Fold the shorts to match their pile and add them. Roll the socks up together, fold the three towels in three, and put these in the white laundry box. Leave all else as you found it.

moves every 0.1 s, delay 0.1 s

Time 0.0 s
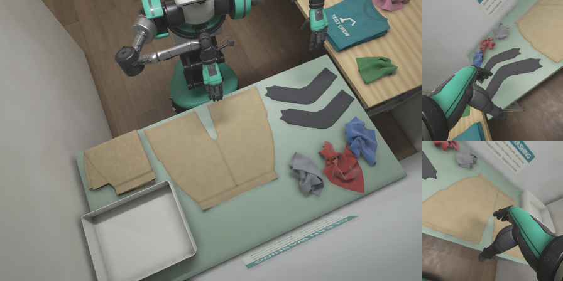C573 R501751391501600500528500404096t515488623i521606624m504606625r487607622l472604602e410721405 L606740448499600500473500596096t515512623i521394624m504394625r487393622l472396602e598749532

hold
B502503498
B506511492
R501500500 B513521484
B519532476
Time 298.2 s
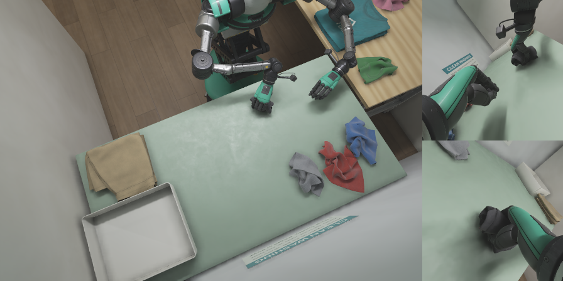C573 R560791386497600493465493406010t516541620i521566624m504566624r488567622l472568609e485737410 L619777394459582461560557557000t512457623i522450625m503449625r488450622l473447609e662762508

Rt500505499m500496500r500496500l500496500
R500499501499500500500t501508498i500491498m500495499r500496500
Rt501512496i500490497m500494498l501497500
R500498501499500501500t501516494i500488496m500494498r500497499
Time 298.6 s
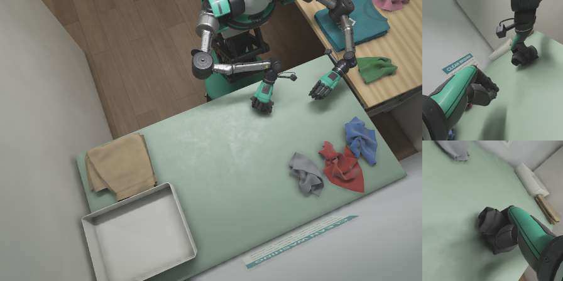C573 R561791386497600492465491407010t516538621i521564625m504564624r487563622l472564609e485737410 L619777394459582461560557557000t512457623i522450625m503449625r488450622l473447609e662762508

R500498500498500501500t502523490i499484495m500492498
R500499500498500501500t502523489i499484494m500492497l500499500
R500499501t502524489i499483494m501491497r500497500l500498500
R500499501499500500500i499482494
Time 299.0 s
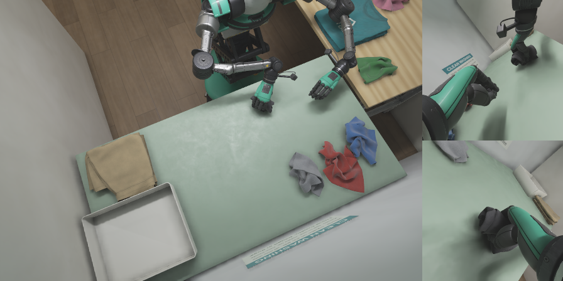C573 R561790386496599490465489407008t516540621i521564625m504563625r487561622l473562609e485737410 L619777394459582461560557557000t512457623i522450625m503449625r488450622l473447609e662762508

R500498500499500500500r500497500l500498500
Rt503525488i499481493m500490496r500497499l500498500
R500498500i499480493r500497499
hold
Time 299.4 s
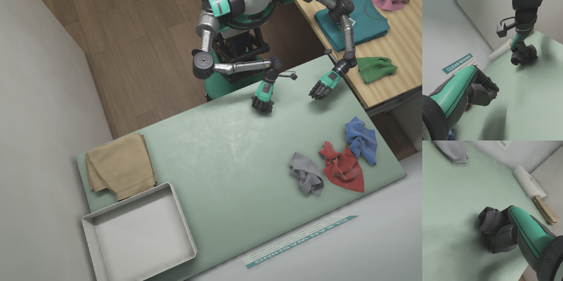C573 R561790386496599489465488407007t516541622i521564625m504562625r487560622l472560610e485737410 L619777394459582461560557557000t512457623i522450625m503449625r488450622l473447609e662762508

R500498501
Rm501490496r501497500l500499500
hold
R499499500t503526487
hold
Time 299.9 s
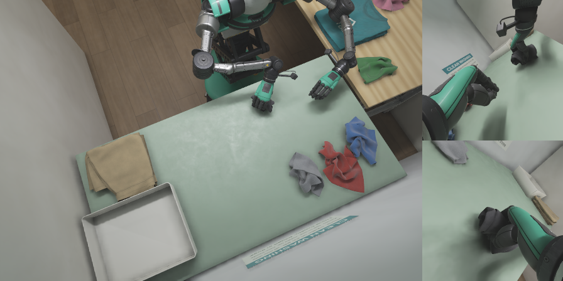C573 R561789387496599489465488407007t516540622i520563625m504562625r487558622l472559610e485737410 L619777394459582461560557557000t512457623i522450625m503449625r488450622l473447609e662762508

hold
R500487500500497500500m500490496 L503494502501494500500
R500474499501495500500 L506489504502489499500t500501500i500498500m500499500r500497500l499498501
R499467497501493500500l500499500 L507485506502486498500t500506501i501494501m500495500r500494500l499494501
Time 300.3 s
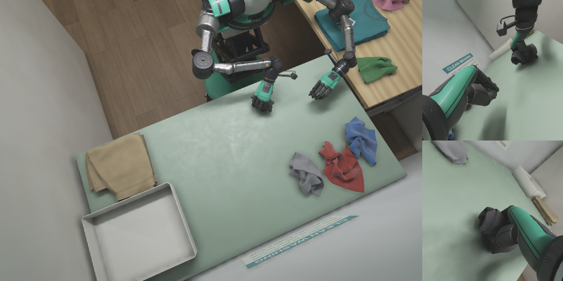C573 R560789386496599489466488407007t516540622i520563625m504562625r488558623l472559610e485736410 L619777394460582461559557557000t512457623i522450625m503449625r488450622l473447609e663761508

R497469496501493500500i500480493e489486502 L507487506502486498500t500510501i501491501m500492500r500493500l500492500
R497473495500493500500e489485503 L507488505502486498500i501489502r500493500
R497476494500493500500m501490496 L508489505502486499500t501502500i500493500m500499500r500499500l500499500
R497477493499491500500i498479492 L509488506501486499500t501504500i499496498m501496500r500495500l500495500
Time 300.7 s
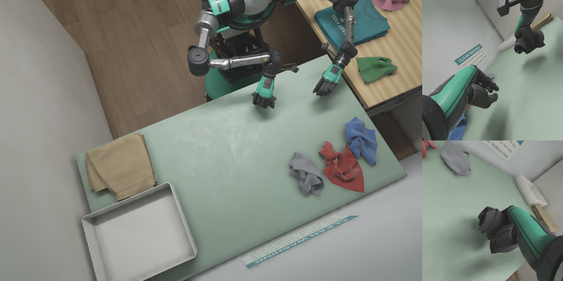C573 R560776385497599490476490403007t518540622i522563626m504561625r488558622l472558610e481731411 L623772396471585456546553571006t512466623i522447626m503442625r488442622l472440609e667755515

R496480493499489499500r500498499 L509491507501486500500t501509500i499493498m501490500r500491500l500491500
R495481491498489499500 L508491506501486500500t501510501i500486500m500489500l500489500
R493482488497489500500r500498499 L508491506501486500500r500493500
R492482486497488500500 L509491506501486499500i500494500
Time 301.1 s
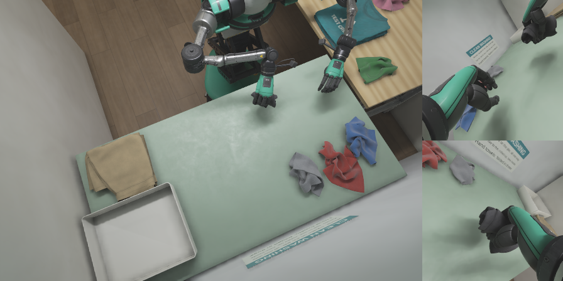C573 R558767382499599488490488401007t518540622i519563626m504561625r487557622l472558610e475728413 L627767399481586452532551580023t513473624i521437625m504433625r488434622l472431609e668749521

R491483485498488500500 L510491507501486499500t501501500
R490484484498489500500 L510491507501486500500t501500500
R490485482497489499500 L511493507501486500500
R489487480497488499500 L511494506501486500500e501495505
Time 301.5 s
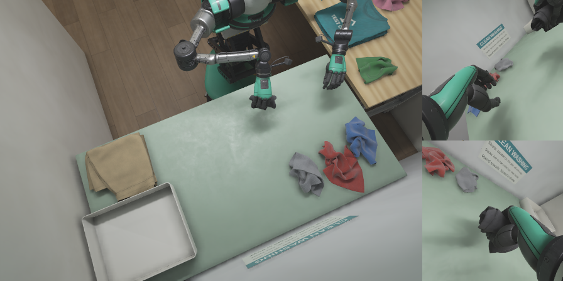C573 R555760375501599485506485401006t519540622i519563626m504560625r487557622l472558610e467727416 L631764401491587451516550585030t514476624i521431625m504431625r488431622l472428609e669747525

R487489478497488500500 L511493506501486500500
R486491476497488500500 L512493507501486500500
R487492477498489499500t500526487m500491496 L511494507501487500500
R492495486498493499500 L507497505501491500500
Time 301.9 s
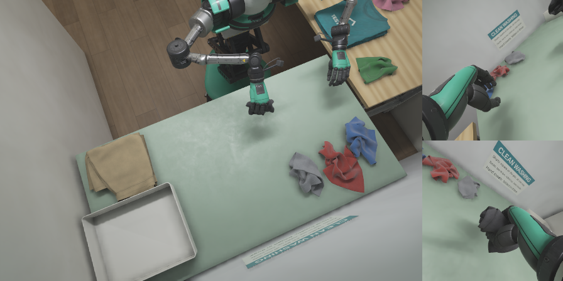C573 R550756366504598482523481404006t520541622i519563626m504560625r487556622l472558610e459728419 L637761404501587451498549587030t515476624i521431625m504431625r488431622l472428609e669745527

R497498495t499526487l500499500
Rr500499500
hold
hold
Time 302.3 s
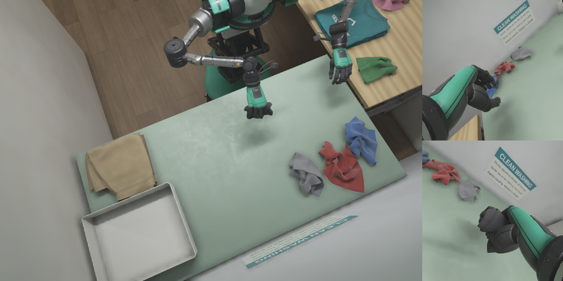C573 R548754362506598480529480406005t520541622i519564626m503559625r487556622l472557610e457729421 L639761405504588452491548587030t515476624i521431625m504431625r488431622l472428609e669745527

Rr500499500
R500500501
hold
R500500501
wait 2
R500500500501500500500 B501497500
B505489498
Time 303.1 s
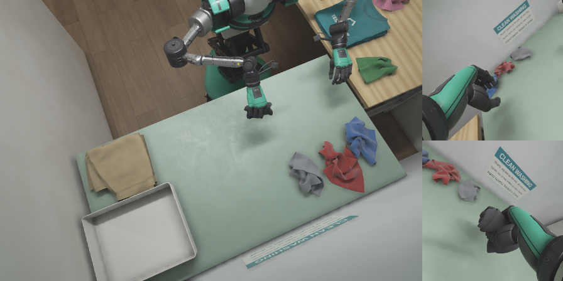C573 R548755362506598481528480406005t520541622i519564626m503559625r487556622l472557610e457729421 L638761405504588452491548587030t515476624i521431625m504431625r488431622l472428609e669745527

R499500500500500500500 B510478496
B514466495
B518456494
B522448492
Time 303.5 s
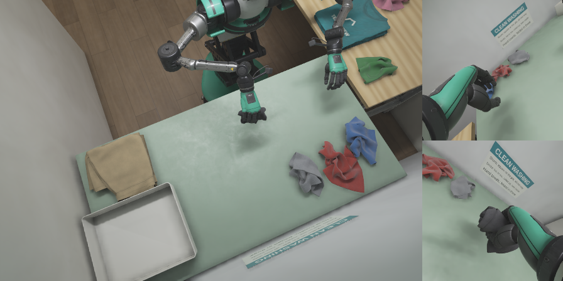C573 R539755354505598481527480406005t520541622i519564626m503559625r487556622l472557610e450729415 L630761396503588452492548587030t515476624i521431625m504431625r488431622l472428609e663745519

B525442491
R500500499 B526438491
B526438490
B525440490
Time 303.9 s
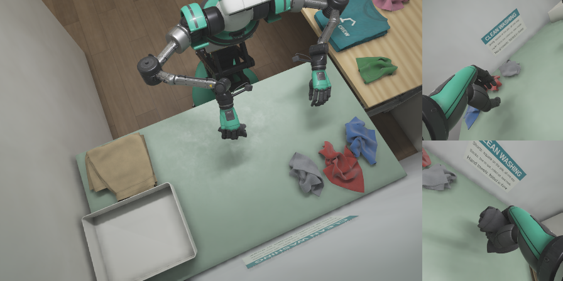C573 R516755335505598481525480405006t520541622i519564626m503559625r487556622l472557610e430729399 L608761375502588452494548587030t515476624i521431625m504431625r488431622l472428609e646745498

B523444491
B521451493
Ri501478492 B517461494
B512471496
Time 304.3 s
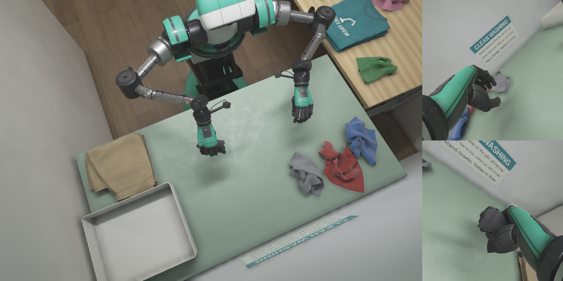C573 R497755320505598481523480405006t520541622i519564626m503559625r487556622l472557610e410729384 L590761357502588452497548588030t515476624i521431625m504431625r488431622l472428609e628745477

B507483497
Rt499527486m501491496
hold
B500499500
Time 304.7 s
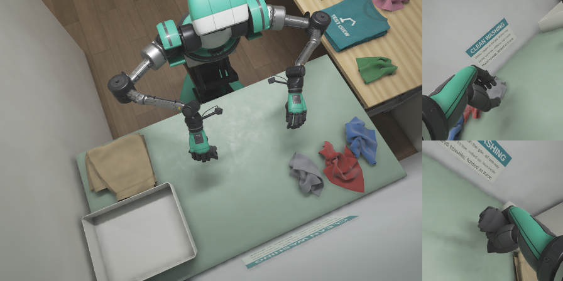C573 R489755314505598481522480404006t520541622i519564626m503559625r487556622l472557610e403729378 L582761351501588452497548588030t515476624i521431625m504431625r488431622l472428609e621745470

hold
B501498500
B502497500
B502496500
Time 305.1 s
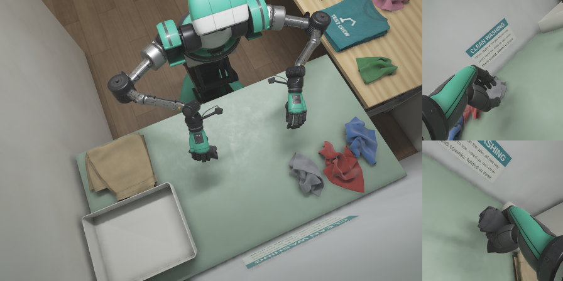C573 R489755313505598481522480404006t520541622i519564626m504559625r487556622l472557610e402729378 L582761350501588452497548588030t515476624i521431625m504431625r488431622l472428609e621745470

B501496499
B502496499
B502495499
B503494499
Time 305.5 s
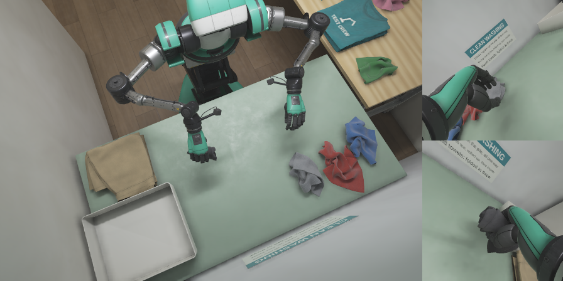C573 R487754312505598480522480404006t520541622i519564626m504559625r487556622l472557610e401729377 L580761349501588452497548588030t515476624i521431625m504431625r488431622l472428609e620745468

B503494499
B503494499
B503493499
B503492499
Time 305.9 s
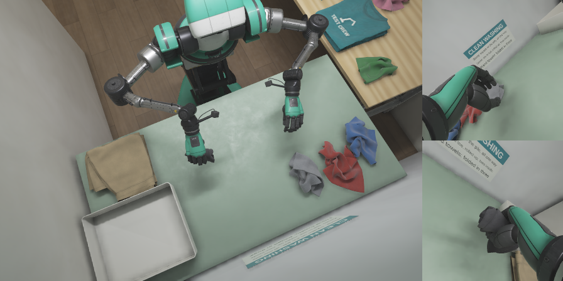C573 R485755310504598481521480404006t520541622i519564626m504559625r487556622l472557610e399729375 L578761346501588452498548588030t515476624i521431625m504431625r488431622l472428609e618745466

B503492499
B503491499
B504491499
B504491498
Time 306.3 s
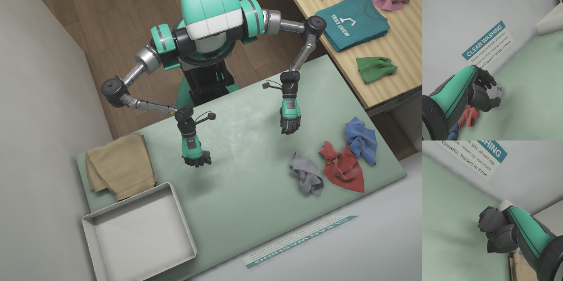C573 R482755308504598481521480404006t520541622i519564626m504559625r487556622l472557610e395729373 L575761344501588452498548588030t515476624i521431625m504431625r488431622l472428609e615745463

B504491498
B504490499
B505490499
B505489498
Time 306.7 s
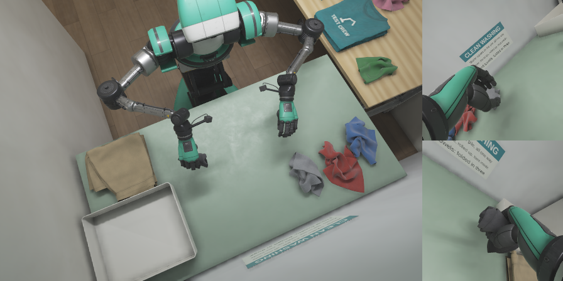C573 R478755305504598481521480404006t520541622i519564626m504559625r487556622l472557610e392729370 L571761341500588452498548588030t515476624i521431625m504431625r488431622l472428609e612745460

B505489498
B504489498
B504490498
B504490499
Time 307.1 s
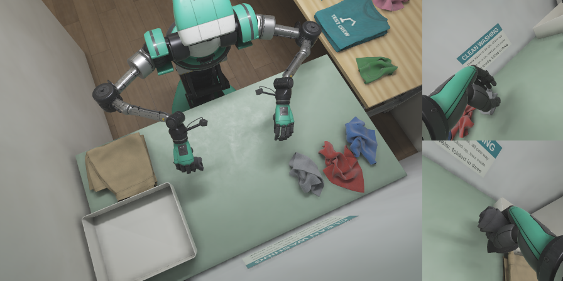C573 R474755302504598481520480404006t520541622i519564626m504559625r487556622l472557610e388729368 L567761337500588452499548588030t515476624i521431625m504431625r488431622l472428609e608745456

B505489499
B505489498
B505489498
B504490498
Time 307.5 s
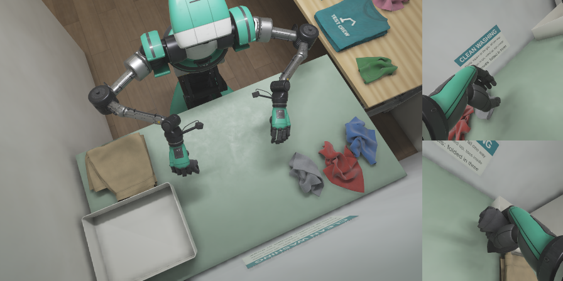C573 R469755298504598481520480404006t520541622i519564626m504560625r487556622l472557610e384729365 L563761333500588452499548588030t515476624i521431625m504431625r488431622l472428609e605745452

B504489499
B504490499
B505490499
B505490498
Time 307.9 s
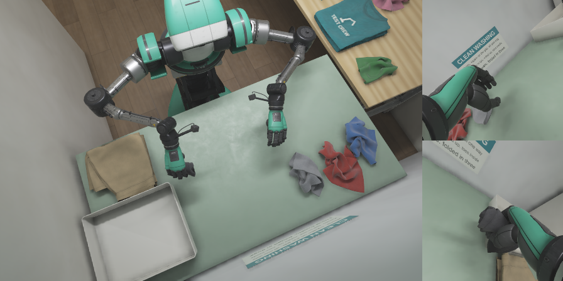C573 R465755295504598480519480404006t520541622i519564626m504560625r487556622l472557610e380729362 L559761330500588452499548588030t515476624i521431625m504431625r488431622l472428609e601745448

B504490498
B504491498
B504491499
B504491499
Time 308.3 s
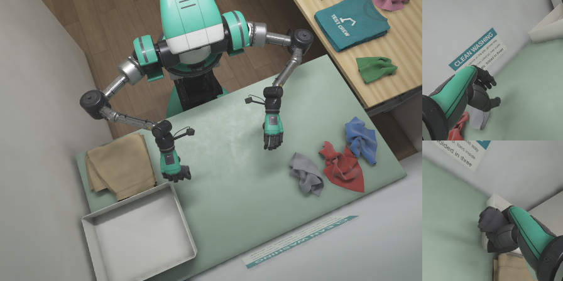C573 R461755292504598480519480404006t520541622i519564626m504560625r487556622l472557610e376729360 L555761326500588452500548588030t515476624i521431625m504431625r488431622l472428609e598745445

B503492499
B503492498
B503492499
B503493499
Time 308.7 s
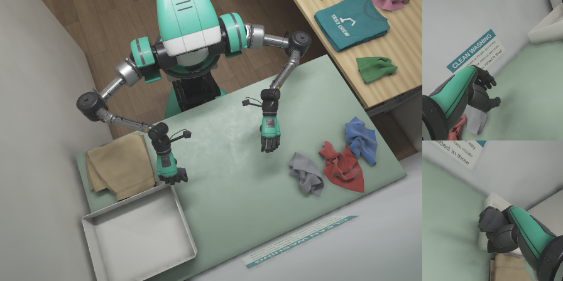C573 R457755290504598480519480404006t520541622i519564626m504560625r487556622l472557610e373729358 L552761324499588452500548588030t515476624i521431625m504431625r488431622l472428609e595745442

B503494499
B503494499
B502495499
B502495499
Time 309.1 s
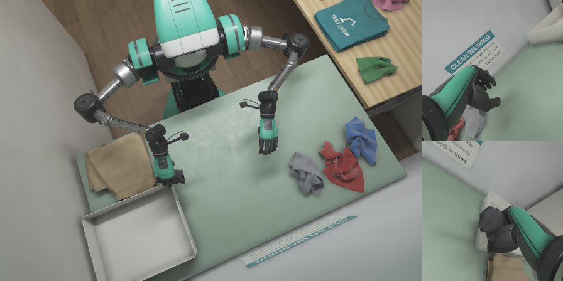C573 R455755288504598480518480404006t520541622i519564626m504560625r487556622l472557610e371729356 L550761322499588452500548588030t515476624i521431625m504431625r488431622l472428609e593745439

B502496499
B502496500
B501497500
B501497500
